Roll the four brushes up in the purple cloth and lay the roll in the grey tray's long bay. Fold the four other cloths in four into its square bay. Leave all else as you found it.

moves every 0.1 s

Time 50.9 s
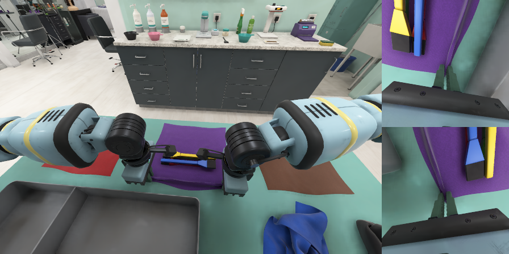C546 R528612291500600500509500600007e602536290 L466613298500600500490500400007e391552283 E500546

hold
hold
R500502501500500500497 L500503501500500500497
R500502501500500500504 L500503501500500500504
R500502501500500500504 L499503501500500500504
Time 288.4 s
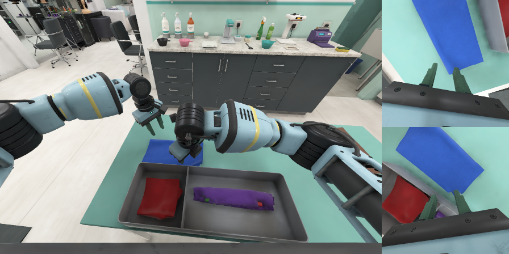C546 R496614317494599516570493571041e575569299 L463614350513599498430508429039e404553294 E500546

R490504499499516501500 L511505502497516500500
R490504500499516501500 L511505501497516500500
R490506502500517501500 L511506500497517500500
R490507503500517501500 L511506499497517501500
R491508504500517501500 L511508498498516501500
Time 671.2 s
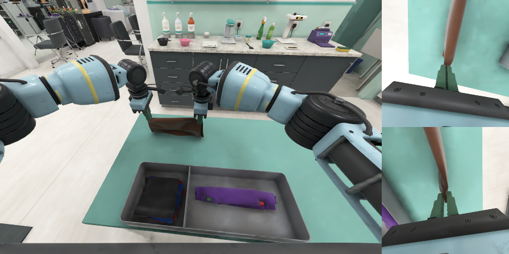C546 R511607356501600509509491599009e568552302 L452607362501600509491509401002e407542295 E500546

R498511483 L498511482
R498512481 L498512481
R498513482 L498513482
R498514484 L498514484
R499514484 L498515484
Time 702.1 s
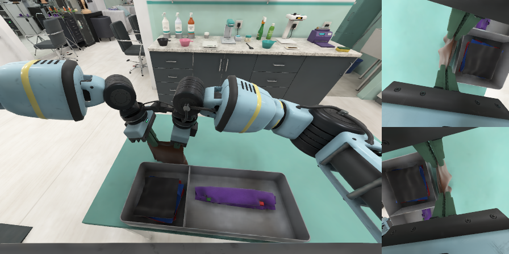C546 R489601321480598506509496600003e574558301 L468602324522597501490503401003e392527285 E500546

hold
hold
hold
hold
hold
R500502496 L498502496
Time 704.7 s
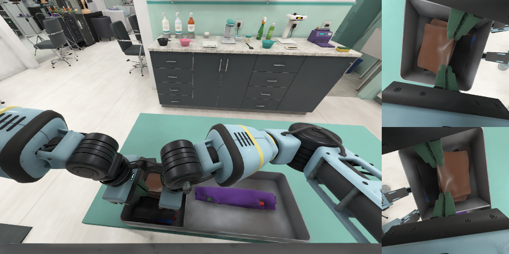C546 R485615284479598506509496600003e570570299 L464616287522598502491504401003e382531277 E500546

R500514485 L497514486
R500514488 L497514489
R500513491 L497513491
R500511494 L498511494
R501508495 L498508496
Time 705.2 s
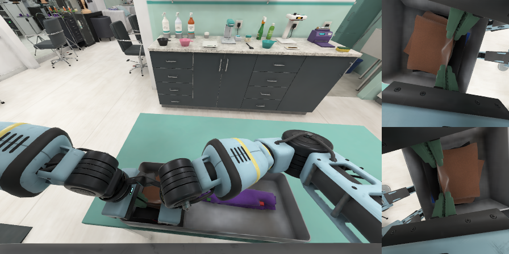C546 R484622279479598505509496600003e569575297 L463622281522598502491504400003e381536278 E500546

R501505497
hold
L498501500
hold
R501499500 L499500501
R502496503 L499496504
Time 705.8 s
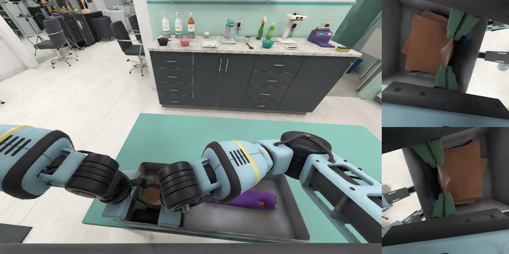C546 R484623278479598505509496600003e568575297 L463623281522598502491504401003e381537278 E500546

R502491507 L499492507
R502486511 L500487511500499501500
R503482513499500499500 L500482514e502484498
R503480515 L500481515e503483498
R503480516 L501481516500500501500
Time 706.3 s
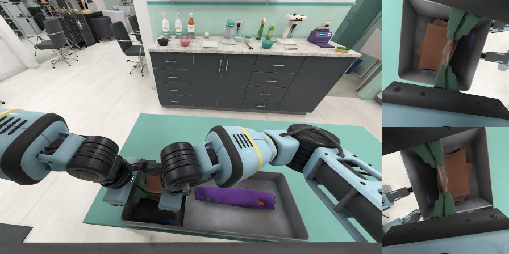C546 R485615285479598505509497600003e570570299 L464616287521598502491503400003e382531278 E500546

R503481515 L501482515
R502479516 L500479516
R502480515 L500480516
R503479514 L500480515
R503479514 L500479514
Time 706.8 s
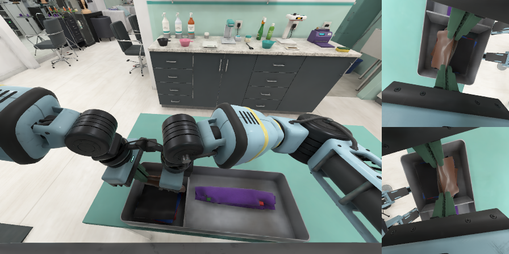C546 R485604293479598505509497600003e571564300 L465605295521598502491503400003e382526276 E500546

R502478514 L500479514
R502479514 L500479515e503488498
R503479514 L501480515
R503480515 L501480515
R503480516 L501480516
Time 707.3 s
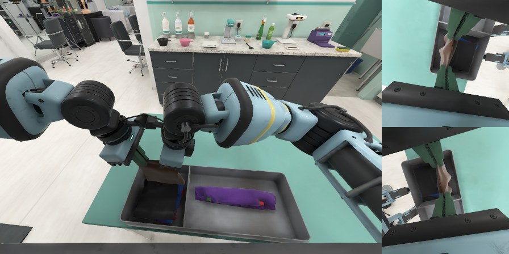C546 R486593300479598505509497600003e572557301 L465593303521598502491503400003e383521275 E500546

R503482517 L500482518
R503485519 L501485520
R503491522 L501491522
R503496525 L501497524499500501500e511497508
R504499525499500500500 L502500525
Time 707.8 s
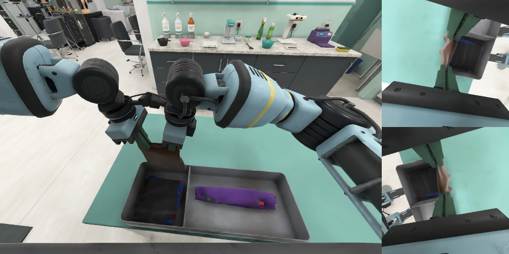C546 R487588311479598504509498600003e572554302 L466588314521598500491502400003e387519278 E500546

R504499525498500500500 L502500526499500501500
R504500525 L502500525498500501500
R503500525499500499500 L502500525
R503501525 L501501525
R503502525 L501502525500500500500
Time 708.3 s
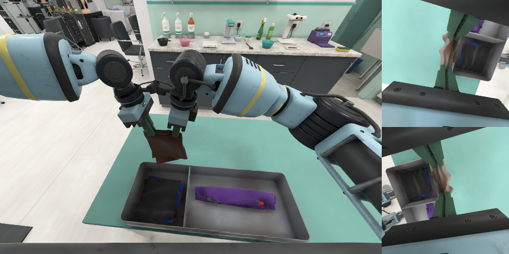C546 R488588324480598501509500600003e571553302 L468589327520598498491500400003e393521284 E500546

R503504525500500500500 L502505525e513505510
R503508524 L502509524e514504510
R503511523 L502511523
R503512522 L502512523
R502514521 L502514522
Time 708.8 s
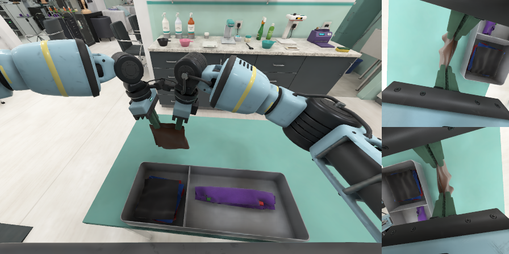C546 R490593337479598501509501600003e568554302 L469594339520598498491500400003e400525289 E500546

R502514521 L501514521
R502513519 L501513519
R502512515 L502512516
R502510511 L501509512
R501507508 L500506508
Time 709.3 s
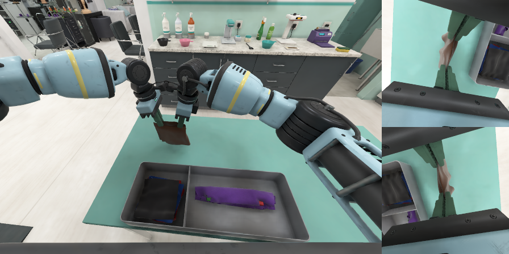C546 R490600345479598501509501600003e565556302 L469600347520598498491500400003e406531293 E500546

R501503504 L500504504
L500502501
hold
hold
hold
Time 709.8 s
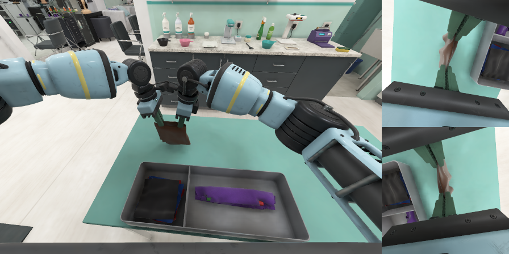C546 R490600345479598501509501600003e565556302 L469601348520598498491500400003e406532294 E500546

hold
hold
hold
hold
hold
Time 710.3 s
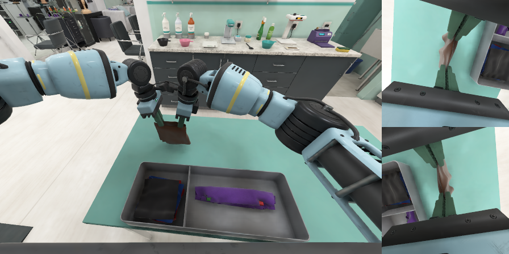C546 R490600345479598501509501600003e565556302 L469601348520598498491500400003e406532294 E500546

hold
hold
hold
hold
hold
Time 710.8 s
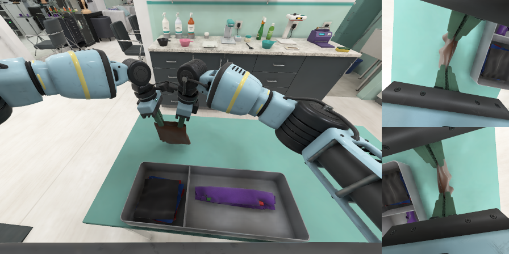C546 R490600345479598501509501600003e565556302 L469601348520598498491500400003e406532294 E500546

hold
hold
hold
hold
hold
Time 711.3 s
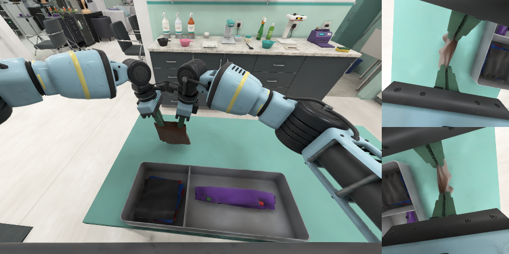C546 R490600345479598501509501600003e565556302 L469601348520598498491500400003e406532294 E500546

hold
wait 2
R500501502 L500501501
R500503503 L500503503
R500505504 L501505505500500499500e504501502
R500506506501500500500 L501505506
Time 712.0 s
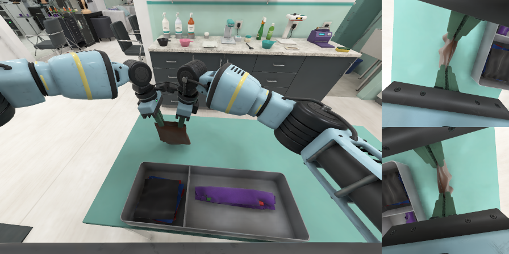C546 R490601347479598501509501600003e564556302 L470602349521598498491500400003e407532294 E500546

R500507507 L501505506
R500506507 L501506506
R500506506 L501506507
R500506506 L501506507
R501506507 L501506507
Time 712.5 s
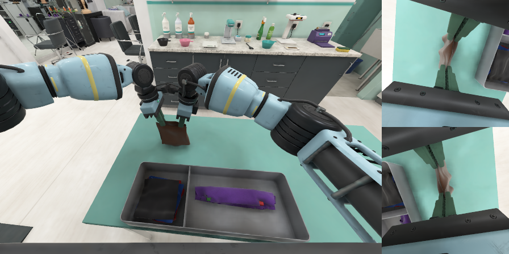C546 R491605350479598502509500600003e562557302 L470605353521598498491500400003e410535295 E500546

R501505508 L501505507
R501505508 L501504508
R500505507 L501505508
R501504507 L501504507
R501503506 L501503506
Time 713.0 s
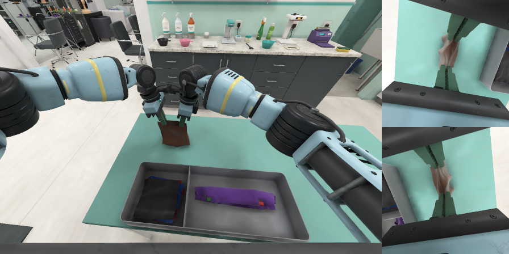C546 R491607354479598502509500600003e559558302 L470607356521598498491500400003e413537297 E500546

R500502505 L501502505
R500501503 L501502503
R500500502 L500501502
hold
hold
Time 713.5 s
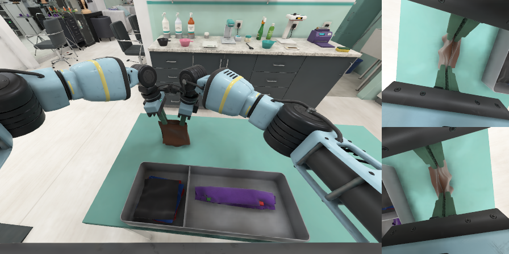C546 R491608356479598502509500600003e558558302 L470608358521598498491500400003e415538298 E500546

hold
hold
hold
hold
R500501498 L500501499
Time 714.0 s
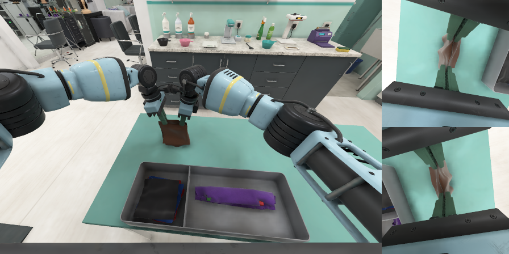C546 R491608356479598502509500600003e558558302 L470608358521598498491500400003e415538298 E500546

R500502497 L500502497
R500504495 L500503496
R499505494500499501500 L499504495
R499505494 L499505494
R500505495 L499505494
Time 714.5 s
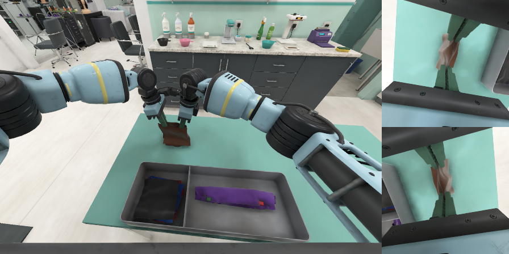C546 R491610353479598502509500600003e560560301 L470610356521598498491500400003e413539297 E500546

R500505495 L500505494
R499506495 L500506495
R499506496 L499506496e497500499
R500505497 L499505497e499499500
R500503498 L500503498e500498500
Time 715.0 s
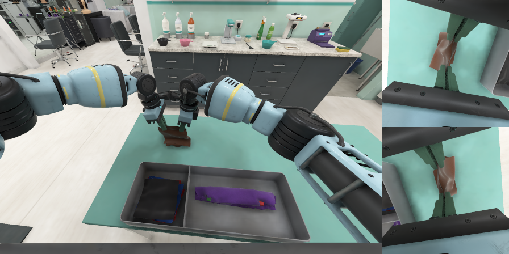C546 R491612351479598502509500600003e562562301 L470613353521598498491500400003e411539296 E500546

R500502499 L500502499
R500502499
L500501500
hold
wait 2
R500495502 L500495502
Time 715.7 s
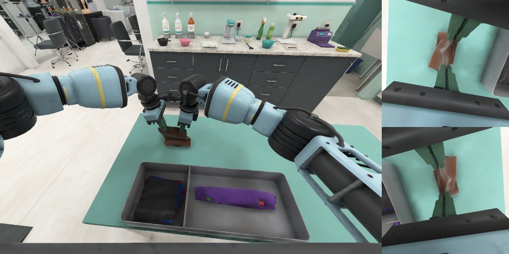C546 R491613350479598502509500600003e562562301 L470613353521598498491500400003e411539296 E500546

R501489504 L500489503
R501482505500501499500 L501483504
R500479503 L500479503
R499477500 L499477501
R499477497 L499477497499500499500
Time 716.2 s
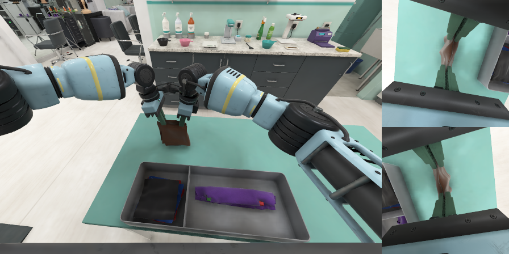C546 R491604352479598502510500600003e561557302 L470604354521598498491500400003e411535296 E500546

R499478494 L499478493
R499479491 L498478491500500500500e493484495
R498480488 L498480488
R497481485 L497482486
R497483483 L497484483
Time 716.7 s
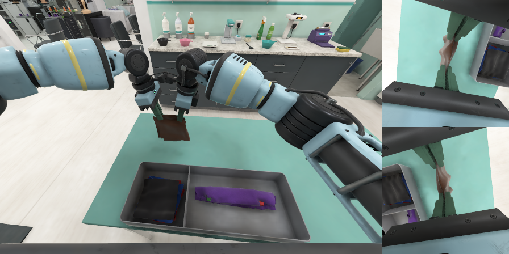C546 R490592347479598503510499600003e563552302 L469593349522598498491500400003e407528293 E500546

R497487481499499500500 L496486481
R496488480 L496488480
R496490480 L496490479
R496492479e503500500 L496493478e487490490
R496495477e507499499 L496495478
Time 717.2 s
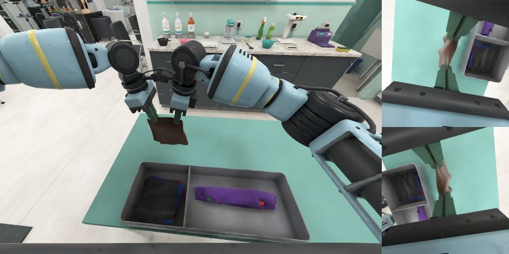C546 R488586336479598502509500600003e566550302 L467587338522598498491500400003e399523288 E500546

R496497477 L495496477
R496498477 L495497477
R496498477 L496498477
R496498477 L496499477
R496499476 L496499477
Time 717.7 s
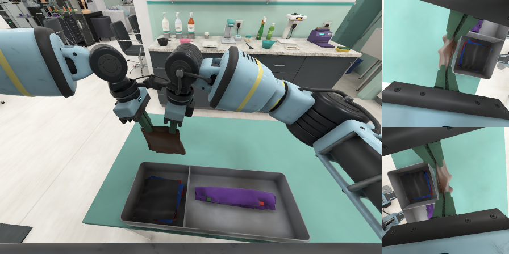C546 R486585324479598502509500600003e568550302 L465586326522598498491500400003e391521282 E500546

R496499476 L496499476e489496490
R496500477 L495500476e491494490
R496501477 L495501477
R496502476 L496503477
R497505477 L496505478
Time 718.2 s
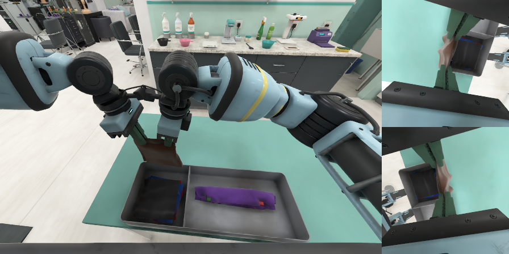C546 R484585311479598502509500600003e569551302 L463586313522597498491500400003e385520276 E500546

R497510481 L497509481
R497514485 L497514485
R498516492 L498517491
R499516497 L499516497
R500514499 L499513499
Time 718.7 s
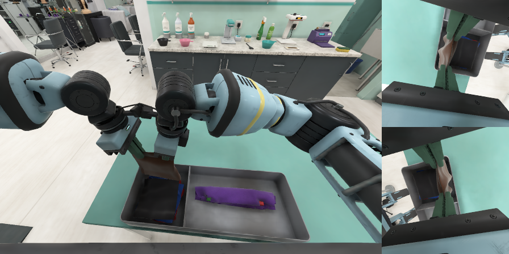C546 R483593304480598502509500600003e568555302 L462593307522598498491500400003e382523275 E500546

R500510500 L500510500
R500505500 L500505500
hold
hold
hold
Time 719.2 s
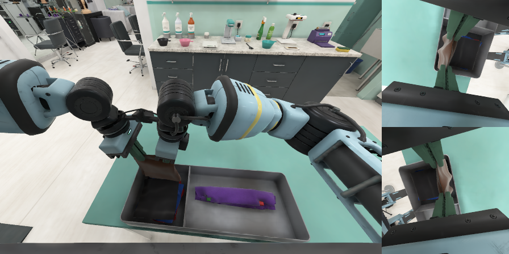C546 R483595304479598502509500600003e569557302 L462596306522598498491500400003e382524275 E500546

hold
hold
hold
hold
hold
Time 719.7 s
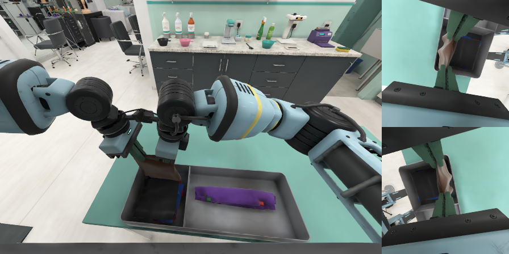C546 R483595304479598502509500600003e569557302 L462596306522598498491500400003e382524275 E500546

hold
hold
hold
hold
hold
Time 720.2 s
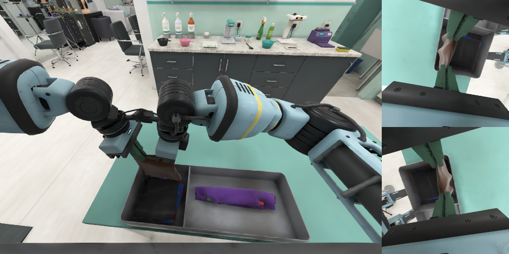C546 R483595304479598502509500600003e569557302 L462596306522598498491500400003e382524275 E500546

hold
hold
hold
hold
hold
R500502499500500501500 L500503499500500501500e502498501
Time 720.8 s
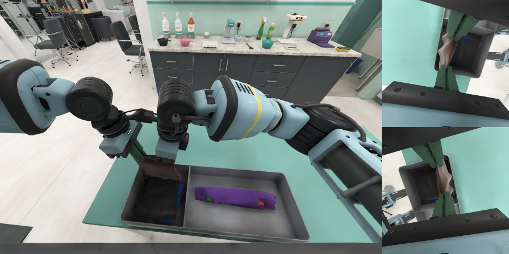C546 R483595304479598502509500600003e569557302 L462596306522598498491500400003e382524275 E500546

R500505498 L500505498e502497501
R502507496 L501507496500500501500
R503507493 L503507494
R505507491 L505507492
R507504492 L506504491
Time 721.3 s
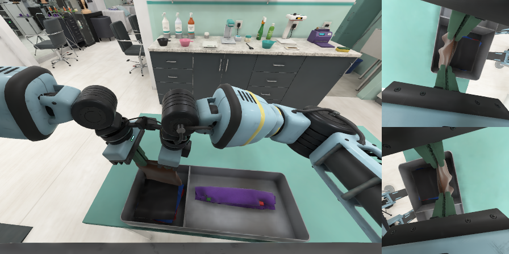C546 R484599301479598502509500600003e571559301 L464599304521598498491500400003e383524277 E500546

R508504492 L507504491
R508505492 L507505492
R507506492501500500500 L507505492501500500500
R506506492 L506506492502500500500
R504507491501500499500 L503507492
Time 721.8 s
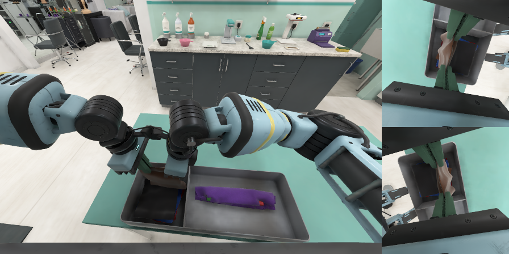C546 R488602297478598503509499600003e574561301 L467602299521598500491502400003e385524279 E500546

R501507491501500499500 L501508491501500500500
R500508491501500500500 L499508491
R500508492501500500500 L499508492501500500500
R500508493 L499508493
R499507494 L499507494e500499500
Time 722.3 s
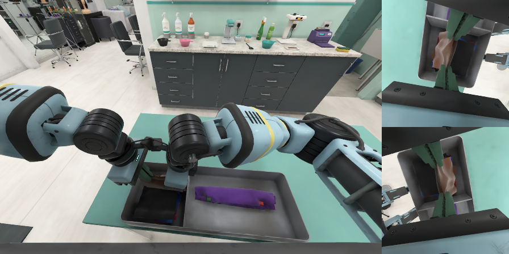C546 R488606292479598505510497599003e574564300 L467606295521598501491503400003e385526279 E500546

R499505495 L499505496
R500504497501500500500 L499503497
L500502498
hold
hold
hold
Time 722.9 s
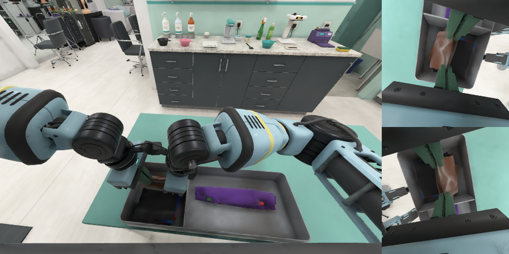C546 R488607291479598506510496599003e574565300 L467607293521598501491503400003e385525279 E500546

R501500499 L501500500
R503500499 L502500499
R504500499 L503500499
R505500498 L504500499
R505500498500499499500 L504500499501499500500
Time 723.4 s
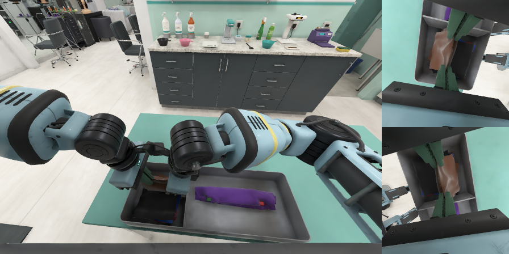C546 R489607290479598506510496599003e575565300 L469607293521598501491503400003e386525280 E500546

R505500499 L504500499
L503500499
R502500500
hold
L500500500500500499500
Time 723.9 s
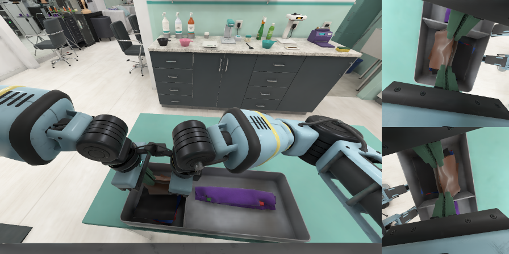C546 R490607290479598506509496600003e576565300 L470607293521598502491504400003e387525281 E500546

hold
hold
R501502498 L500502498
R501505496 L500505497
R500508494 L499508495
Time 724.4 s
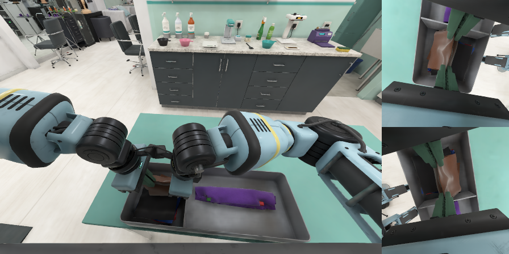C546 R491608289479598506509496600003e576565299 L470609292522597502491504400003e387526281 E500546

R499510493499500500500 L499510493499500501500
R499511493 L499511493
R500511493 L499511493
R500511493 L499511493
R499511493 L499511493
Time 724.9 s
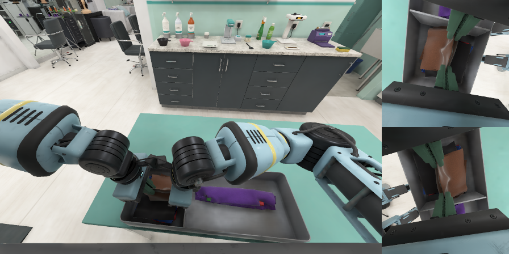C546 R490614285479598505509497600003e576569299 L470615288521598501491503400003e387529282 E500546

R499511493 L498511493
R499511494 L498511494
R499511493 L498511493e502503502
R499511493 L498511493e502504502
R499510494 L498509494
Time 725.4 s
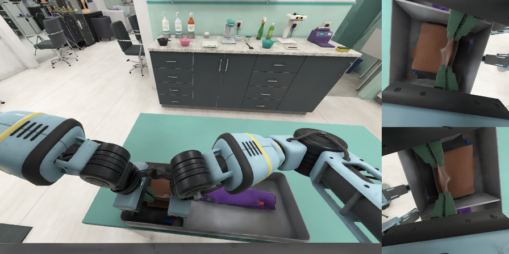C546 R489620282479598505509497600003e575573298 L469621284521598501491503400003e388533283 E500546

R498509495 L498509495500500500500
R499507496 L498507497
R499504497 L499504498
R500502499
L500501499
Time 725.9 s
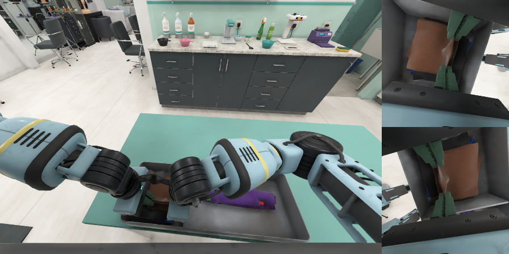C546 R489623280479598505509497600003e574575297 L469623283522598501491503400003e388535283 E500546

hold
hold
R500500497499500500511 L499499498499500500511
R499499494497500500500 L499499494497500500500
R498499489495500501500 L498499489495500501500
R497498485493500501500 L498498485493500501500
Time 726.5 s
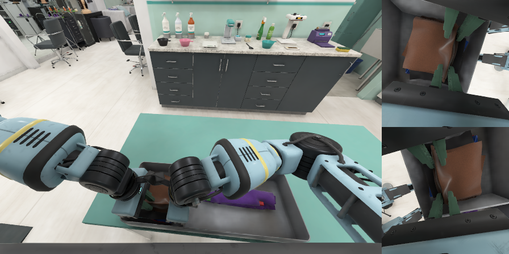C546 R489623278479598501509501600014e574576297 L468623280521598497491499400014e387535283 E500546

R497495486494500501500 L498495487494500501500
R498492490496500500500 L497492491496500500500
R499488495498500500500 L498488495498500500500
R499485498 L499486498
R500484500 L500485499
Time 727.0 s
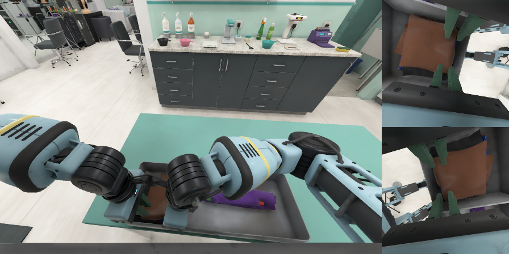C546 R488618273478597495509508599014e572575297 L467618276521597491491492401014e386532281 E500546

R500485501499500500503 L500484500500500500503e500486496
R500485502500500500500 L500484502e500486496
R500485503501499500503 L500485504500500500505
R499484504 L500485505501500500500
R499485506501500500503 L499486506501500500504
